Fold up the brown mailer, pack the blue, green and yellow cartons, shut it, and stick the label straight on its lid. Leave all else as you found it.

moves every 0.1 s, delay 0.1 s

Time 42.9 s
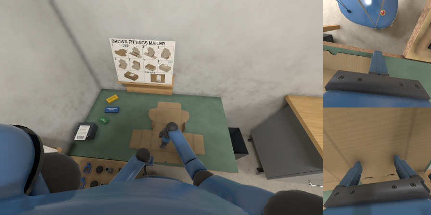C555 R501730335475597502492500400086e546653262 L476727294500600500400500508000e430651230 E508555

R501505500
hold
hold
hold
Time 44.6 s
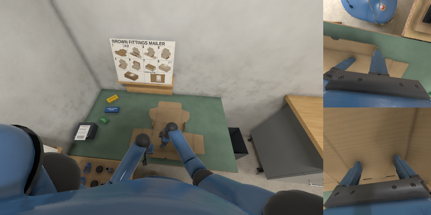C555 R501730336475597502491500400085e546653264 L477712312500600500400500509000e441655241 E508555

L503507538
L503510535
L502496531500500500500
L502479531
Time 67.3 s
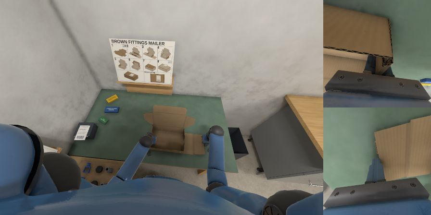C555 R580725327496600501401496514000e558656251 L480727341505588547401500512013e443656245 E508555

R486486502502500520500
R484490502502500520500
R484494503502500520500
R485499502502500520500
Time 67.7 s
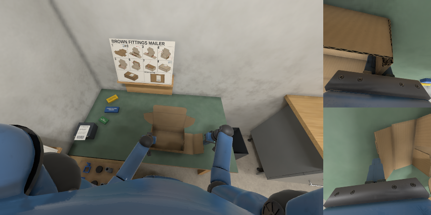C555 R575720328468595504406468513000e561656253 L480727341505588547401500512013e443656245 E508555

R486501502502500520500
R488500502503500520500
R489500502503500519500
R490503503502500519500
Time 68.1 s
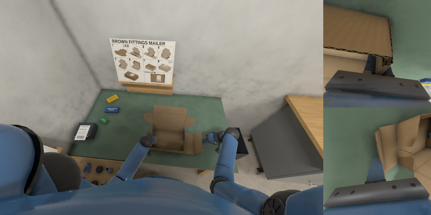C555 R570720328442581508420441511000e565655256 L481727341505588547401500512013e443656244 E508555

R489510502502500516500
R488517502502500513500
R488521502
R491519502500500502500
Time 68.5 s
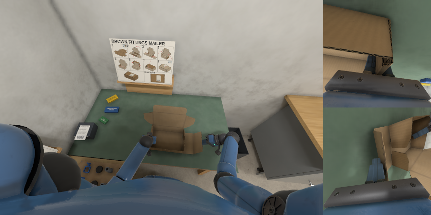C555 R566726328428568510432427509000e569653262 L480727341505588547401500512013e443656244 E508555

R492504502
R493488502500500500512
R493481501500500499500
R493480501499500498532
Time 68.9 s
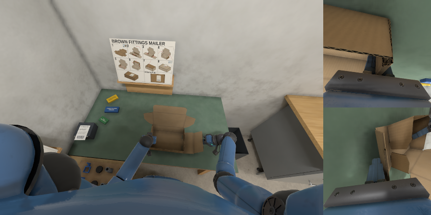C555 R563723329428568510432427509000e567654260 L481727341506588547401500512013e443656245 E508555

R492481502499500498500
R490483502500500498540
R486484503500500499531
R482485503500500500527
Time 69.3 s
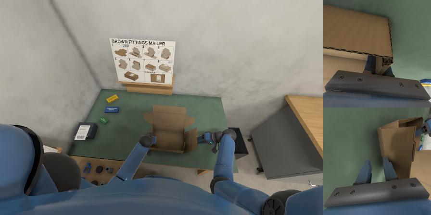C555 R558715330430571509430430510047e563655255 L481727341506588547401501512013e443656244 E508555

R477488504
R472493505
R469500505500500502500
R468505505500500502504
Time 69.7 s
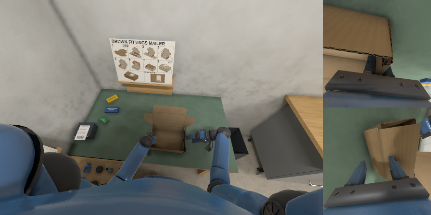C555 R546712331430571510430429510060e560656252 L481727341505588547401500511013e443656245 E508555

R473508504500500499500
R479510503499500495500
R484513503500501489500
R488514503501503484491
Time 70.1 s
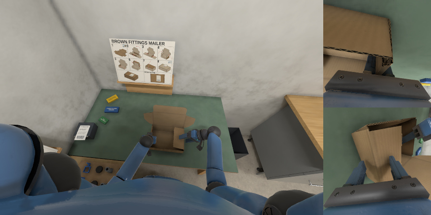C555 R536716333436576510425435510064e557656251 L481727341505588547401500511013e443656245 E508555

R495515502502503481500
R501516502502503481480
R504516502503503482500
R505516502505503482467
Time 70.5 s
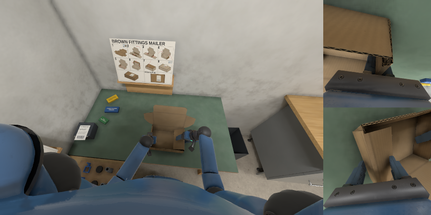C555 R536722333460590515410458512051e556657246 L481727341505588547401500511013e443656245 E508555

R505514502506503483500
R503512503507503485490
R502511504508503487490
R503509504509503489490
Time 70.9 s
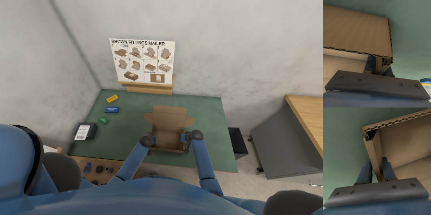C555 R539726334484595526403481513025e555657240 L481727341505588547401500511013e443656245 E508555

R503506504511502490490
R503504504512501490500
R505503504511501490500
R507502503510501492490
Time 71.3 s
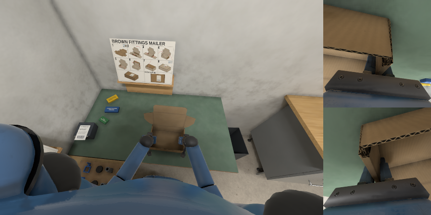C555 R540726335501591542401495513018e557656234 L481727341505588547401500511013e443656245 E508555

R506502502506501495491
R504502501502500498504
R502504500500500498500
R501506500500501498493
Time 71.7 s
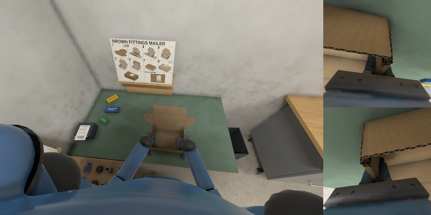C555 R541727334505588547401499513020e558656232 L481727341505588547401500511013e443656245 E508555

R500503501500500499480
R502502500
R503501500
hold
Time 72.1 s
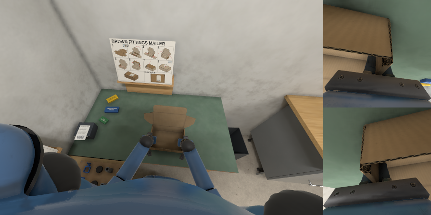C555 R541727334506588547401500513013e558656232 L481727341505588547401500511013e443656245 E508555

R501504500
R500506500
R500507500
hold
hold
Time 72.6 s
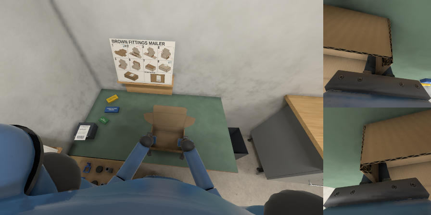C555 R541728335506588547401500513013e558656233 L481727341505588547401500511013e443656245 E508555

R501505502501501496504 L500504503502501503504
R502502503503501493510 L500502506505502506510
R503500504505501490500 L500500508508502508500
R503499504506501489500 L500499509509501509500
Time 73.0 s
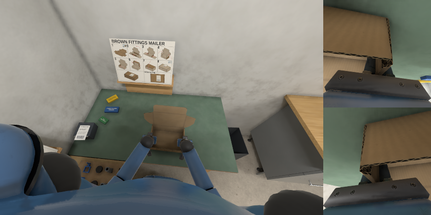C555 R541727335512586550401507512023e558656233 L481727342501586550401494514017e443656245 E508555

R503500503506501490500 L499500508508501508500
R504502503505500492500 L499502505507501507500
R503506502503500495490 L500506503505500505491
R503510502 L500511502
